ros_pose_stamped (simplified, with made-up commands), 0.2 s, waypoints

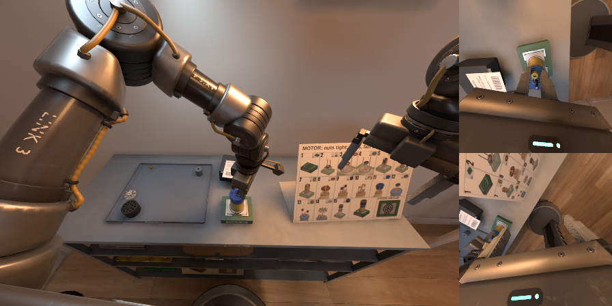R 360 -267 339, 0 0 -100, -64 -77 0, 110. L 430 -10 145, 0 0 -100, -94 34 0, 20. Base. Camera 133 9 589, 73 8 -67, 11 -99 0
right_pose: {position: {x: 0.3596, y: -0.2670, z: 0.3394}, orientation: {x: -0.941, y: 0.337, z: 0.000, w: 0.000}}
right_gripper: {position: 0.1100}
left_pose: {position: {x: 0.4304, y: -0.0096, z: 0.1453}, orientation: {x: -0.575, y: 0.818, z: 0.001, w: 0.000}}
left_gripper: {position: 0.0203}
base: {forward: 0.0000, left: 0.0000, turn_left: 0.000}

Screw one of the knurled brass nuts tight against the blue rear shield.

right_pose: {position: {x: 0.3594, y: -0.2672, z: 0.3396}, orientation: {x: -0.941, y: 0.337, z: 0.000, w: 0.000}}
left_pose: {position: {x: 0.4336, y: -0.0103, z: 0.1449}, orientation: {x: -0.765, y: 0.644, z: 0.001, w: 0.000}}
left_gripper: {position: 0.0283}
